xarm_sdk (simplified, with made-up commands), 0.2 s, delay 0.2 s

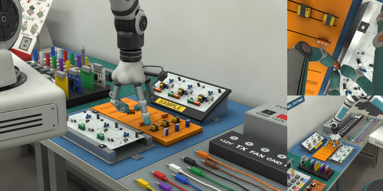R 499 277 50, 0 0 -100, -91 42 0, 17, tips 0 -16 133, 104 -34 137, 10 14 133, -10 14 132, -106 -34 135. Base. Camera -56 -691 488, 50 80 -33, 85 -52 1
arm.set_servo_cartesian([498.8, 276.7, 49.8, -179.9, 0.2, -114.6])
arm.set_gripper_position(93)
arm.move_thumb(0.0, -16.1, 132.6)
arm.move_index(104.0, -34.3, 136.8)
arm.move_middle(10.0, 13.6, 132.9)
arm.move_ring(-10.0, 13.7, 132.3)
arm.move_little(-106.5, -34.3, 135.0)
base.move(0.0, 0.0, 0.0)

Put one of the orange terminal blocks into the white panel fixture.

arm.set_servo_cartesian([411.2, 277.5, 48.8, -180.2, 0.2, -149.9])
arm.set_gripper_position(80)
arm.move_thumb(0.0, -15.1, 132.0)
arm.move_index(108.2, -35.8, 132.7)
arm.move_middle(8.1, 12.6, 130.9)
arm.move_ring(-9.0, 12.7, 132.3)
arm.move_little(-108.6, -34.9, 133.1)
